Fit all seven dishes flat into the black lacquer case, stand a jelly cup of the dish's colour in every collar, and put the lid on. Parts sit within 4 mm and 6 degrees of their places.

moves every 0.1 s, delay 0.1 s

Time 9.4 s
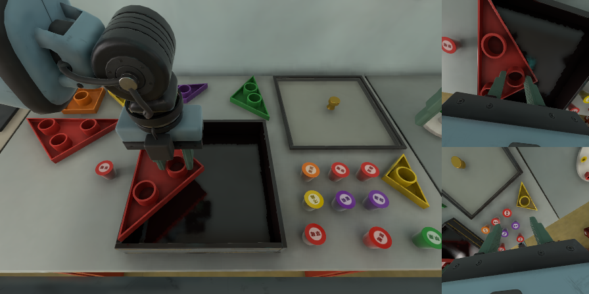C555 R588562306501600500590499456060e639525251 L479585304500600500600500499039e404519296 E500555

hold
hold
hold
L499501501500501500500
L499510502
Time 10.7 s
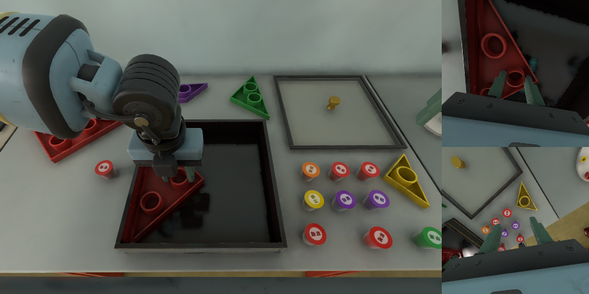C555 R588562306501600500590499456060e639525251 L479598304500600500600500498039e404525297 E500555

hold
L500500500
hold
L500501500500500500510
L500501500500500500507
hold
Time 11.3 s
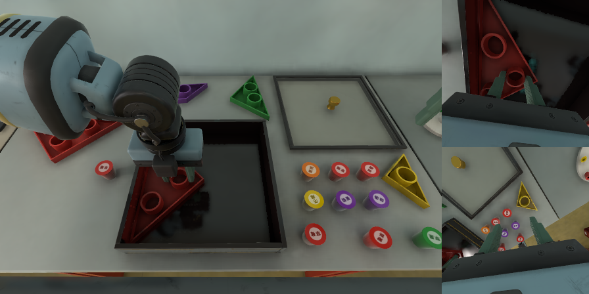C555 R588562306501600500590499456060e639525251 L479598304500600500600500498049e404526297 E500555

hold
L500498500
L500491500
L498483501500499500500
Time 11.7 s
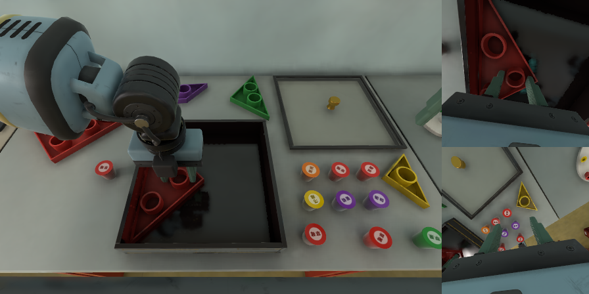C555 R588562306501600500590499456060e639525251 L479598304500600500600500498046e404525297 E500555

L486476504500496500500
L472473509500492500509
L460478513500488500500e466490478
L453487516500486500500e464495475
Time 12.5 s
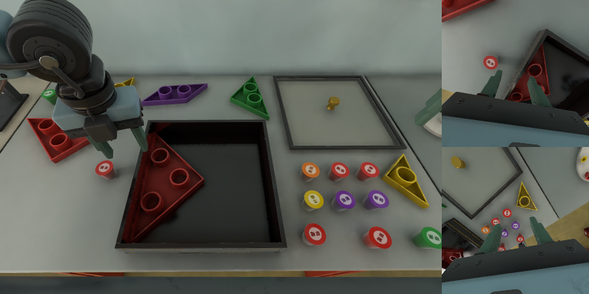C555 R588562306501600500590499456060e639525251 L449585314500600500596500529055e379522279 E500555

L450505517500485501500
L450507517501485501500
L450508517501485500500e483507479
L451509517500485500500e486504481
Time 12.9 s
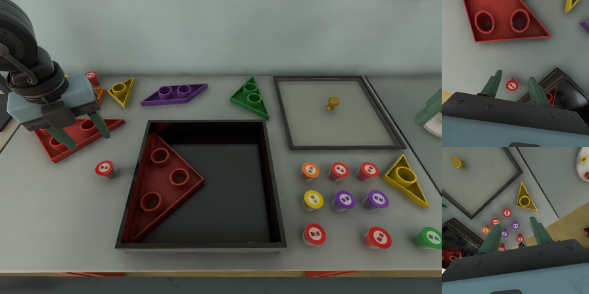C555 R588562306501600500590499456060e639525251 L430587321500600500588500547055e371526272 E500555

L454510516500486501500
L459512514500487501500
L469510511501491500500
L480509507500494500500
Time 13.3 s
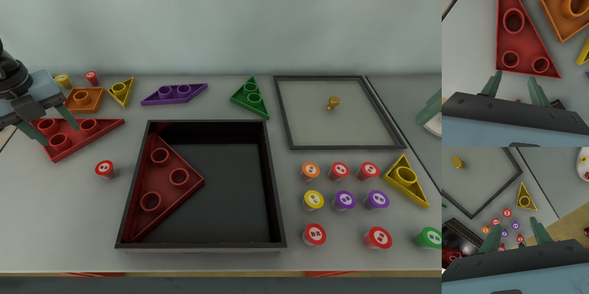C555 R588562306501600500590499456060e639525251 L409592328500600500575500566055e366529264 E500555

L491507503
L498506501
L500505500
L500503500
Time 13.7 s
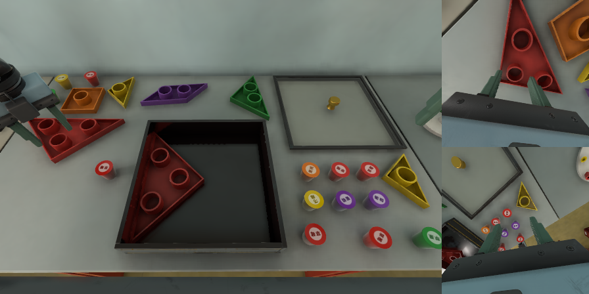C555 R588562306501600500590499456060e639525251 L405595330500600500573500569055e365530264 E500555

hold
hold
L500506500
L500512499
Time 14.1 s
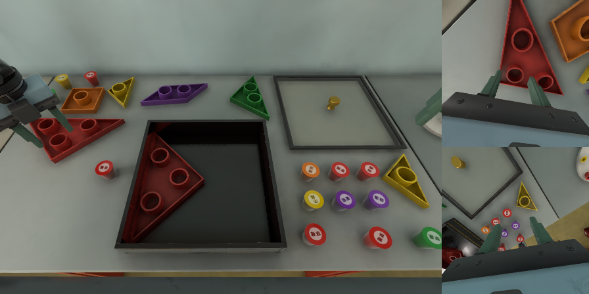C555 R588562306501600500590499456060e639525251 L405596330500600500573500568055e366531265 E500555

L500511499
L500507500
hold
hold
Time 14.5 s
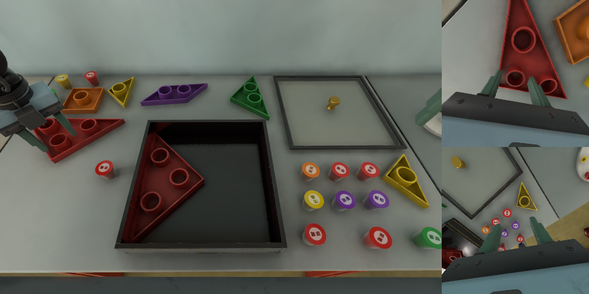C555 R588562306501600500590499456060e639525251 L405600329500600500573500568055e366532265 E500555

L500500500500500500479
hold
hold
hold
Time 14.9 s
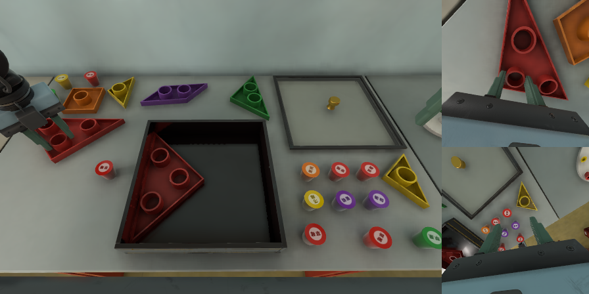C555 R588562306501600500590499456060e639525251 L405600329500600500573500568040e366532265 E500555

L500498500500500500490
L502492499500500500490
L507484499500500500490
L519477497
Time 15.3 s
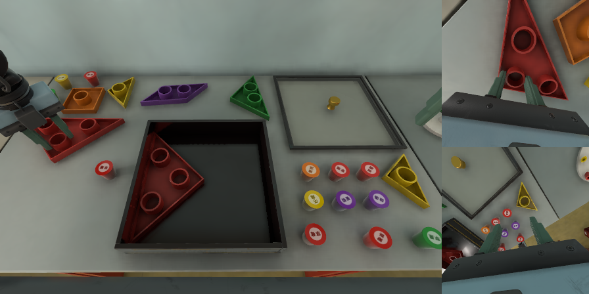C555 R588562306501600500590499456060e639525251 L406598329500600500573500569039e366531265 E500555

L532472496e509485511
L542474495e512484515
L547479494500499500500e516485519
L549485493
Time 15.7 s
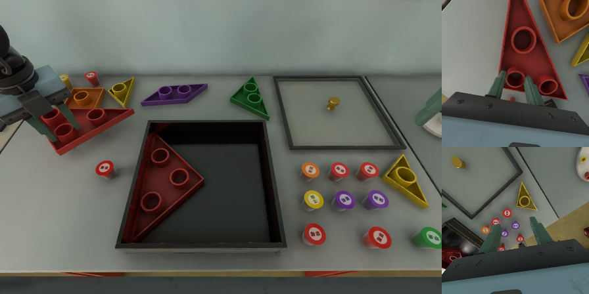C555 R588562306501600500590499456060e639525251 L420588327499600500573500569039e371525271 E500555

L550487493
L551489493
L551491493
L552493493e529489524
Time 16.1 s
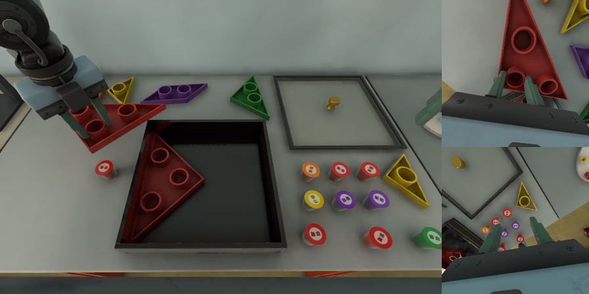C555 R588562306501600500590499456060e639525251 L442582324499600500572501569039e381521281 E500555

L552494493e533488524
L551495493e535490523
L551497493e536494522
L552499493e540494521
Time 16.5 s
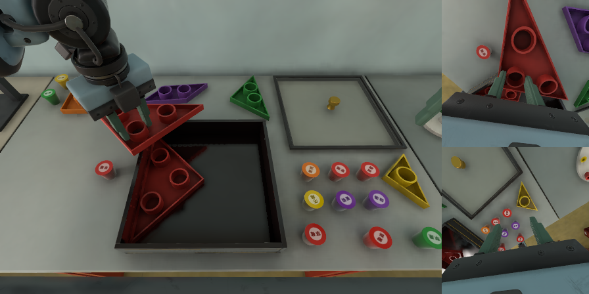C555 R588562306501600500590499456060e639525251 L464580321499600500572501569039e397517291 E500555

L551501493500499500500e541495519
L547503493e540497516
L542506494
L530509496500500499500
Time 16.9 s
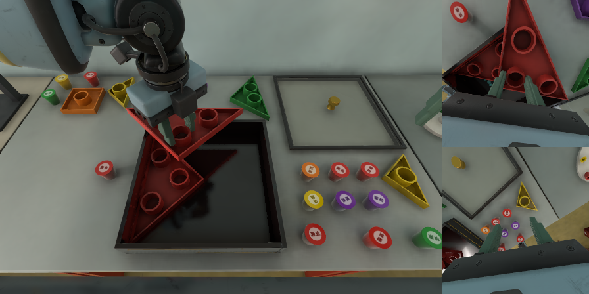C555 R588562306501600500590499456060e639525251 L485581318499600500571501570039e414516299 E500555

L517509498
L507508500
L502506500
L500504500
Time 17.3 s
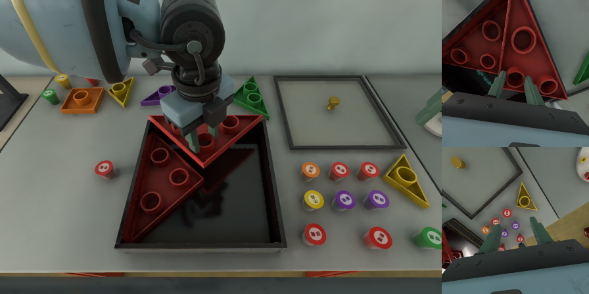C555 R588562306501600500590499456060e639525251 L492585317500600500571501570039e418518300 E500555

hold
hold
L499500500
hold
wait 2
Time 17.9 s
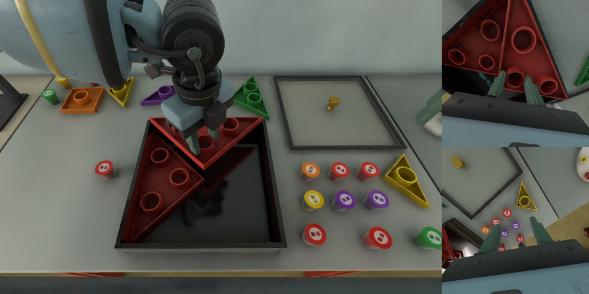C555 R588562306501600500590499456060e639525251 L492586317500600500572500570039e418518300 E500555

L500500501501500500500
L500502501
L500510500501500500500
L500518500
L500522500
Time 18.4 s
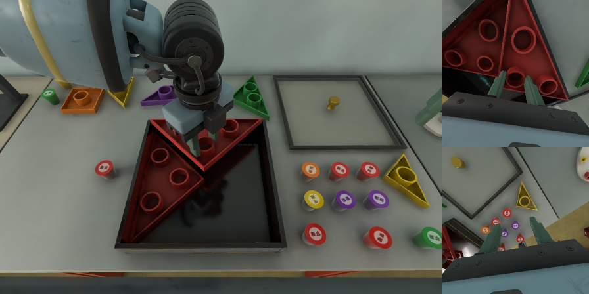C555 R588562306501600500590499456060e639525251 L492590317500600501572500570039e418520301 E500555

L500522500
L499518501
L499512501
L499505501
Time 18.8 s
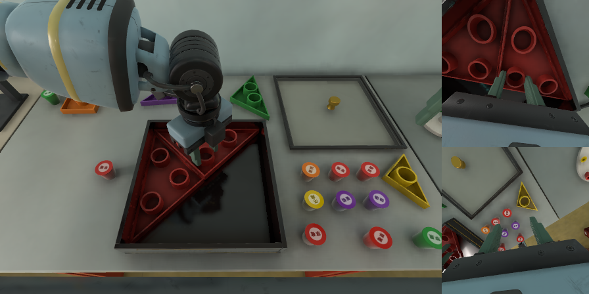C555 R588562306501600500590499456060e639525251 L492598317500600501572500570039e419525302 E500555

hold
L500500500
hold
L500500500500500500510
L500500500500500500507
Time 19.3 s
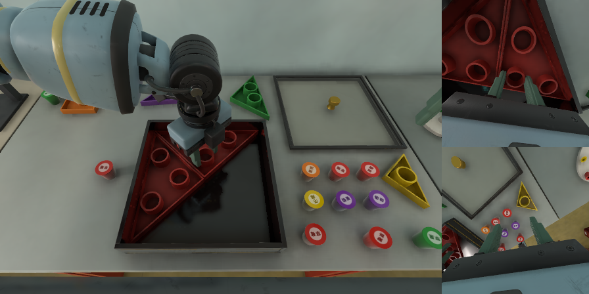C555 R588562306501600500590499456060e639525251 L491598317500600501572500570040e419525302 E500555

hold
hold
L500499500
L500492500e501493499
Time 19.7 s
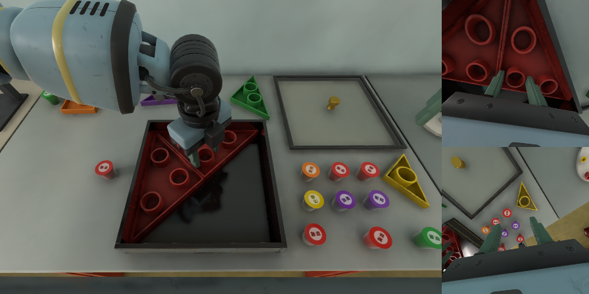C555 R588562306501600500590499456060e639525251 L491598317500600501572500570046e419525302 E500555

L497483500e498487497
L484475499500502500500
L469471497500504500514
L459469496500506500500
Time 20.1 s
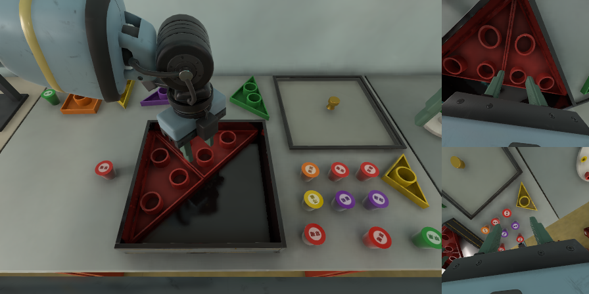C555 R588562306501600500590499456060e639525251 L485589317500600501574500568046e411519299 E500555

L454473494500506500500
L452475494500506500500e457490475
R500501500500501500500 L451477495500507501500e459492473
R502506500500507500500 L451478495499507501500e459497471
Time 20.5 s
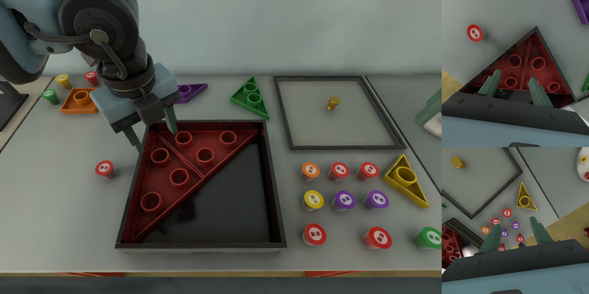C555 R588562306501600500590500456060e639525251 L464577315500600501580499560060e392515288 E500555

R504514499500515500500 L450480494499507500500e461501469
R508525498500528500500 L450480495500507500500e464501467
R511534497500539500500 L450481495500506501500e466503466
R513540496501545500500 L449482494499506501500e470505466
